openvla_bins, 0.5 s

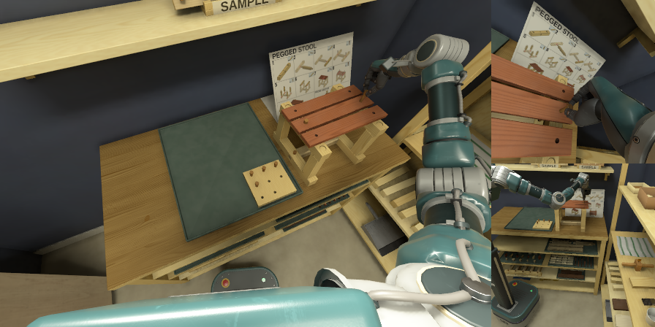R 418 -250 677, 2 47 88, -17 -87 46, 0, tips 18 36 124, 16 58 125, 7 45 63, -10 43 56, -22 42 51. Base. Head -4 59. Camera 1584, 0 -51 -86

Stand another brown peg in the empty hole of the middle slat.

128 130 132 128 128 128 0 127 128 127 128 128 128 128 128 128 128 128 128 128 128 128 128 128 128 128 128
